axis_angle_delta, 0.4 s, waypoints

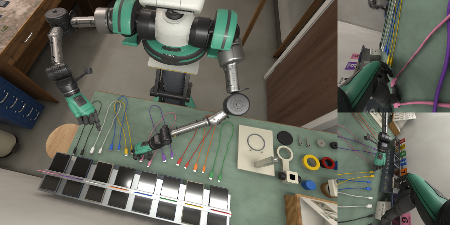R 475 -278 237, 34 -16 -93, 43 90 0, 72, tips 15 -12 123, 15 105 124, 6 44 74, -10 40 66, -22 38 60. L 549 -66 0, 57 -4 -82, 3 100 -3, 14, tips 16 -26 106, 17 -67 108, 6 -43 75, -10 -40 66, -21 -39 60. Base. Camera 671 110 909, -41 -9 -91, -20 98 0

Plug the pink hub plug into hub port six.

right position: 0.1 0.0 0.0; gripper: 7.2; thumb: 0.0 0.0 0.0; index: 0.0 0.0 0.1; middle: 0.0 0.0 0.0; ring: 0.0 0.0 0.1; little: 0.0 0.0 0.0
left position: 0.0 0.1 -0.4; rotation: 0.32 0.81 0.49 0.2; gripper: 0.8; thumb: 0.2 -0.4 0.0; index: 0.1 0.5 0.0; middle: 0.0 0.0 0.0; ring: 0.0 0.0 0.0; little: 0.0 0.1 0.0
base: 0.0 0.0 0.0
